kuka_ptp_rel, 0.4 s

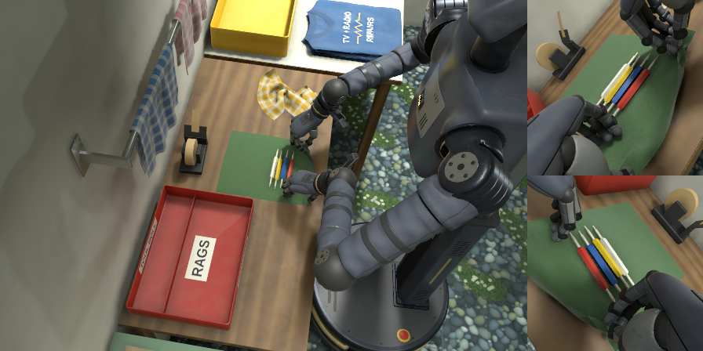R joints -12 37 -26 115 22 -57 17, 352 -195 810, -15 0 -99, 92 36 -14, 0, tips 15 46 120, 21 54 124, 4 53 124, -12 51 122, -27 53 109. L joints 45 22 -108 103 -3 -63 85, 351 -29 799, 3 -2 -100, -88 48 -3, 40, tips 15 -20 124, 21 -74 125, 4 -74 126, -12 -74 121, -28 -76 109. Torso joints 825. Base. Camera 427 765 2099, 3 -54 -84, -99 -10 3

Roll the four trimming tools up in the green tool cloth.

R: GRIP(0.1)
L: PTP_REL {A1 -0.29, A2 -0.10, A3 -0.01, A4 -0.63, A5 -0.29, A6 0.45, A7 0.09}
L: GRIP(39.8)
